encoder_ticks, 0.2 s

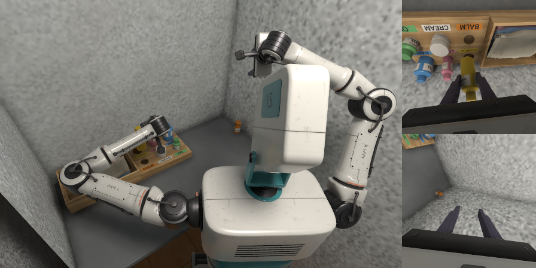R joints 152 12 -97 76 -83 87 -25, 511 -33 1297, 82 -3 -58, 58 -2 82, 57. L joints 104 74 -91 128 56 -98 87, 479 423 953, 54 45 -71, -64 77 0, 44. Torso joints 241. Base. Camera -302 205 1666, 75 -6 -66, -4 -100 4
3772,2184,940,2918,1105,3042,1760,57,3235,2894,1017,3499,2684,928,3040,44,241,0,0,2048

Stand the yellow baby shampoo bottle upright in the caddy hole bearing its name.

3773,2184,940,2918,1104,3042,1761,57,3217,2894,1007,3469,2656,948,3036,42,241,0,0,2048
